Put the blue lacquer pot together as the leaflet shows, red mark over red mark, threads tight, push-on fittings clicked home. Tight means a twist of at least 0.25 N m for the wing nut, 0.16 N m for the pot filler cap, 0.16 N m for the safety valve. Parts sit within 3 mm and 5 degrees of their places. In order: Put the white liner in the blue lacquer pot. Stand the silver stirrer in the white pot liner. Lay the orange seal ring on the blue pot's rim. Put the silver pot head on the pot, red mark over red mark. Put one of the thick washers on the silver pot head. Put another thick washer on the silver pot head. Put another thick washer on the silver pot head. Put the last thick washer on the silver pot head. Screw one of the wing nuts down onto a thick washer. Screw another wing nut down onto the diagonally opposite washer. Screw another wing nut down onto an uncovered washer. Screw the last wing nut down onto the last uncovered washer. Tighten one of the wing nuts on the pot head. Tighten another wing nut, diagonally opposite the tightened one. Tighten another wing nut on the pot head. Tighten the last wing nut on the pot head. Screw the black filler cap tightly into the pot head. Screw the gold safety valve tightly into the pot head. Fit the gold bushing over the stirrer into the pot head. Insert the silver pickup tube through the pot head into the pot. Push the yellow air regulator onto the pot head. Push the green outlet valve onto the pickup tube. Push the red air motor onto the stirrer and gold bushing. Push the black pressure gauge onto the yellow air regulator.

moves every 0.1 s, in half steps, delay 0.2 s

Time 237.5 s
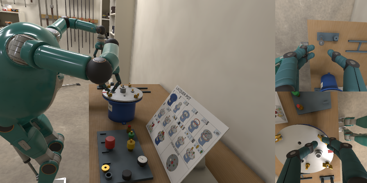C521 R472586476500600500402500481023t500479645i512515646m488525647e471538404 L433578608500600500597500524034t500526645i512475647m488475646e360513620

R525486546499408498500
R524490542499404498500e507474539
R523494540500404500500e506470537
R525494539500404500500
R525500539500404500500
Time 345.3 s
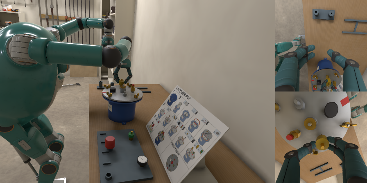C521 R484587509497600501403497525028t500478645i512524646m488523646e475536434 L452565574500600500597500524033t500526646i512476647m488476647e390511615

Rt500497500i500504500m500504500
hold
R499502498t500497500i500501500
Rt500497500i500501500
Rt500497500
R500496500m500501500
R500476500t500498500
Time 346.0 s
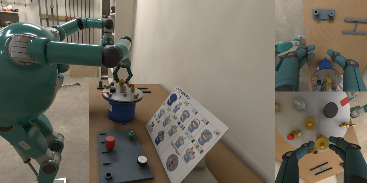C521 R484587509497600501403497525038t500473645i512528646m488528647e475536434 L452565574500600500597500524033t500526646i512476647m488476647e390512615

R502454495
R506454475
R514470449500498500500t500503500i500497500m500497500
R520496423500494500500t500507499i500495499m500494499
R524518408500492500500t500502500i500498500m500497500
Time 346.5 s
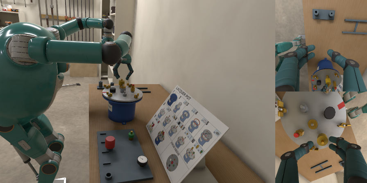C521 R485579505497600501403497525041t500470645i512529646m488529647e475531430 L452565574500600500597500524033t500526646i512476647m488475647e390512615

R524530403499492498500t500508499i500493499m500493499
R524532403499490498500t500499501i500500501m500501501
R525532405500488500500
R525534405498490501500
R525538405497490499500m500501500
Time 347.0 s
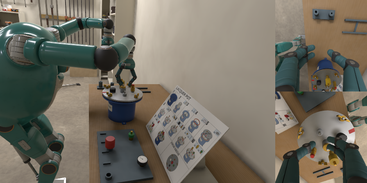C521 R492584480498600501401498517030t500476645i512523646m488524646e472535405 L452565574500600500597500524033t500526646i512476647m488475647e390512615

R526540407499490498500
R524544408499488498500
R525546410499488498500
R524552412499490498500
R522556418499492498500
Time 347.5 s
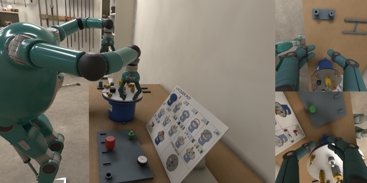C521 R498595454499600501400499506034t500474645i512525647m488525647e463538386 L452565574500600500597500524033t500526646i512476647m488475647e390512615

R521566425500492500500
R518572434500494500500
R512570455
R506558475499498498500
R502532490
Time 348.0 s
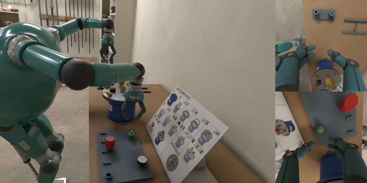C521 R504612434499600501400499500034t500474645i512525647m488525647e457543377 L452565574500600500597500524033t500526646i512476647m488475647e390512615

R499510498
hold
R500500500
R500502500e503494503
R498516501498500501500
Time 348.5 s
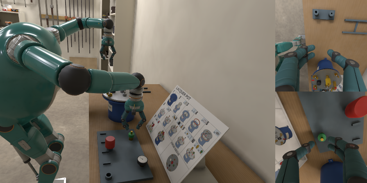C521 R504619432500600500400500499034t500474645i512525647m488525647e456544376 L452565574500600500597500524033t500526646i512476647m488475647e390512615

R496530502
R498538501
R499540498
R499534498
R500522500
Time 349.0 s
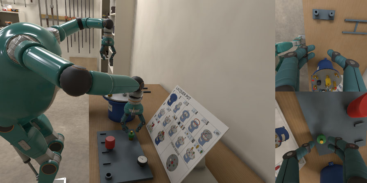C521 R504625432500600500400500499034t500474645i512525647m488525647e457547378 L452565574500600500597500524033t500526646i512476647m488475647e390512615

R499510503
hold
R500500500
Rt500504500i500495500m500495500
Rt500505500
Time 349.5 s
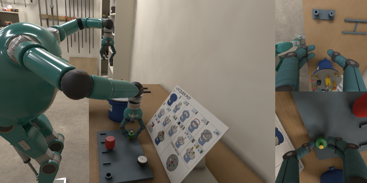C521 R504629432500600500400500499034t500474645i512525647m488525647e457549378 L452565574500600500597500524033t500526646i512476647m488475647e390512615

Rt500505500i500495500m500495500
Rt500505500i500494500m500494500
Rt500499500i500495500m500495500
Rt500501500i500499500m500499500
Rt500515494i500490496m500490496
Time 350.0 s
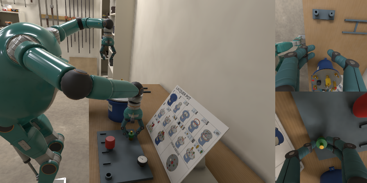C521 R504629432500600500400500499024t500478646i512519647m488519647e457549378 L452565574500600500597500524033t500526646i512476647m488475647e390512615

Rt500529486i500481491m500481491
Rt500536479i500473487m500473487
Rt500534480
Rt500533481m500473487
Rt500532482i500473487
